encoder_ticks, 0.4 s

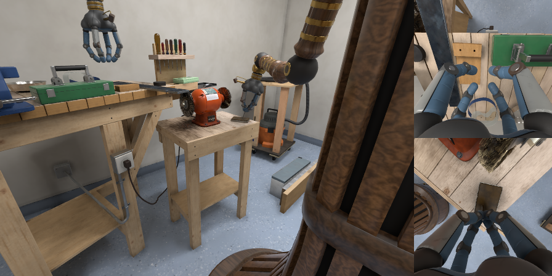R joints 33 14 6 86 12 -96 61, 579 -548 833, 19 14 -97, -14 -98 -17, 0, tips 0 -8 179, 8 1 179, -1 12 180, -13 -1 179. L joints 10 75 -69 45 64 -93 -6, 896 102 1124, 0 0 -100, -80 60 0, 44, tips 0 31 179, 32 0 179, 0 -32 179, -31 0 179. Torso joints 530. Base. Camera -87 421 1123, 67 -64 -39, -69 -72 -1
2424,2204,2122,3026,2187,958,2742,0,0,-8,179,8,1,179,-1,12,180,-13,-1,179,2167,2899,1263,2558,2780,987,1982,44,0,31,179,32,0,179,0,-32,179,-31,0,179,530,0,0,2048

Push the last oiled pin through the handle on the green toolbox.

2458,2183,2167,3033,2312,976,2673,0,-1,-2,175,1,2,175,-1,-1,172,-2,0,173,2167,2899,1263,2556,2781,987,1981,43,0,32,179,32,0,179,0,-32,178,-31,0,179,530,0,0,2048
